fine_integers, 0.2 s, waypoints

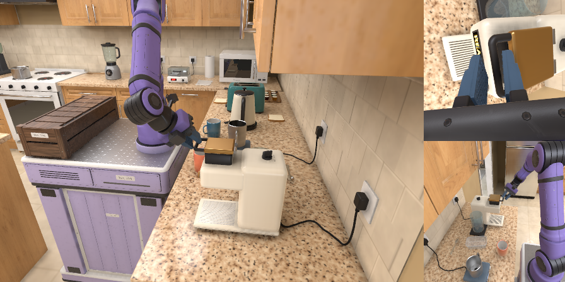R 515 -500 291, 54 50 -68, 78 0 62, 21. Camera 664 -1181 619, -12 89 -43, 99 14 0
51522,-50015,29064,17770,21498,12091,2092

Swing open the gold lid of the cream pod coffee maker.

51983,-50008,28433,17805,21482,12048,2092
